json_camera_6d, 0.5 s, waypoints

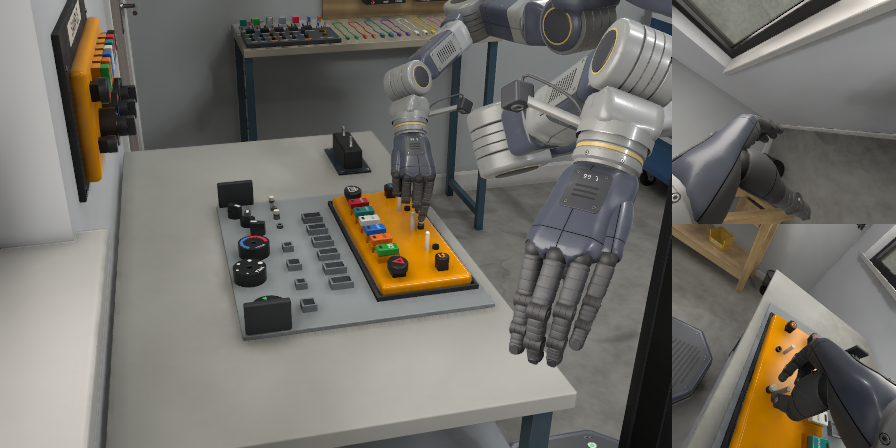R 153 -24 1406, 1 90 44, 5 44 -90, 7, tips 15 31 124, 15 62 126, 7 45 69, -9 41 61, -21 39 56. L 196 81 709, 1 90 44, 58 -37 73, 96, tips 15 12 123, 21 -106 124, 4 -106 125, -13 -107 122, -28 -104 102. Base. Camera 673, -1 -90 -45
{"right": {"position": [0.153, -0.024, 1.406], "rotation": [0.999, -0.029, 0.037, 0.046, 0.442, -0.896], "gripper": 0.007, "thumb": [0.015, 0.031, 0.124], "index": [0.015, 0.062, 0.126], "middle": [0.007, 0.045, 0.069], "ring": [-0.009, 0.041, 0.061], "little": [-0.021, 0.039, 0.056]}, "left": {"position": [0.196, 0.081, 0.709], "rotation": [-0.818, -0.247, 0.520, 0.575, -0.370, 0.730], "gripper": 0.096, "thumb": [0.015, 0.012, 0.123], "index": [0.021, -0.106, 0.124], "middle": [0.004, -0.106, 0.125], "ring": [-0.013, -0.107, 0.122], "little": [-0.028, -0.104, 0.102]}, "base": [0.000, 0.000, 0.000]}

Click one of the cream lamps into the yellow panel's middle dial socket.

{"right": {"position": [0.153, -0.024, 1.406], "rotation": [0.999, -0.030, 0.037, 0.047, 0.441, -0.896], "gripper": 0.000, "thumb": [0.015, 0.035, 0.125], "index": [0.016, 0.057, 0.126], "middle": [0.007, 0.044, 0.074], "ring": [-0.010, 0.040, 0.066], "little": [-0.021, 0.039, 0.060]}, "left": {"position": [0.195, 0.081, 0.709], "rotation": [-0.818, -0.247, 0.520, 0.575, -0.370, 0.729], "gripper": 0.096, "thumb": [0.015, 0.012, 0.123], "index": [0.021, -0.106, 0.124], "middle": [0.004, -0.106, 0.125], "ring": [-0.013, -0.107, 0.122], "little": [-0.028, -0.104, 0.102]}, "base": [0.000, 0.000, 0.000]}
